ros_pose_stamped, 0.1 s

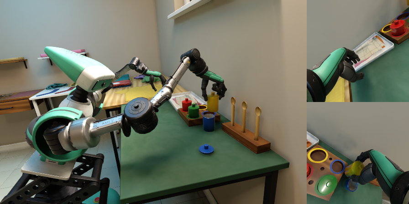R 763 -91 918, 0 1 -100, 100 1 0, 45, tips 15 17 125, 23 76 125, 6 77 125, -10 43 56, -22 42 51. L 587 284 902, 18 0 -98, -98 5 -18, 41, tips 14 -19 124, 21 -75 125, 4 -75 126, -13 -75 122, -28 -77 109. Base. Camera 397 -838 1189, 12 94 -31, 98 -16 -11
right_pose: {position: {x: 0.7627, y: -0.0914, z: 0.9180}, orientation: {x: -0.703, y: -0.711, z: 0.000, w: 0.004}}
right_gripper: {position: 0.0447}
right_thumb: {thumb_x: 0.0151, thumb_y: 0.0167, thumb_z: 0.1245}
right_index: {index_x: 0.0234, index_y: 0.0760, index_z: 0.1253}
right_middle: {middle_x: 0.0059, middle_y: 0.0768, middle_z: 0.1252}
right_ring: {ring_x: -0.0100, ring_y: 0.0433, ring_z: 0.0557}
right_little: {little_x: -0.0218, little_y: 0.0416, little_z: 0.0509}
left_pose: {position: {x: 0.5868, y: 0.2841, z: 0.9018}, orientation: {x: -0.686, y: 0.721, z: -0.064, w: 0.065}}
left_gripper: {position: 0.0409}
left_thumb: {thumb_x: 0.0144, thumb_y: -0.0188, thumb_z: 0.1244}
left_index: {index_x: 0.0210, index_y: -0.0748, index_z: 0.1255}
left_middle: {middle_x: 0.0039, middle_y: -0.0746, middle_z: 0.1256}
left_ring: {ring_x: -0.0130, ring_y: -0.0752, ring_z: 0.1217}
left_little: {little_x: -0.0279, little_y: -0.0769, little_z: 0.1094}
base: {forward: 0.0000, left: 0.0000, turn_left: 0.000}

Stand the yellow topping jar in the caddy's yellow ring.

right_pose: {position: {x: 0.7679, y: -0.0571, z: 0.9114}, orientation: {x: -0.703, y: -0.711, z: -0.003, w: 0.002}}
right_gripper: {position: 0.0299}
right_thumb: {thumb_x: 0.0152, thumb_y: 0.0377, thumb_z: 0.1205}
right_index: {index_x: 0.0225, index_y: 0.0664, index_z: 0.1242}
right_middle: {middle_x: 0.0060, middle_y: 0.0672, middle_z: 0.1231}
right_ring: {ring_x: -0.0101, ring_y: 0.0436, ring_z: 0.0555}
right_little: {little_x: -0.0214, little_y: 0.0415, little_z: 0.0509}
left_pose: {position: {x: 0.5867, y: 0.2841, z: 0.9019}, orientation: {x: -0.686, y: 0.722, z: -0.065, w: 0.064}}
left_gripper: {position: 0.0411}
left_thumb: {thumb_x: 0.0146, thumb_y: -0.0192, thumb_z: 0.1244}
left_index: {index_x: 0.0210, index_y: -0.0749, index_z: 0.1255}
left_middle: {middle_x: 0.0040, middle_y: -0.0738, middle_z: 0.1256}
left_ring: {ring_x: -0.0130, ring_y: -0.0753, ring_z: 0.1217}
left_little: {little_x: -0.0279, little_y: -0.0763, little_z: 0.1094}
base: {forward: 0.0000, left: 0.0001, turn_left: 0.000}
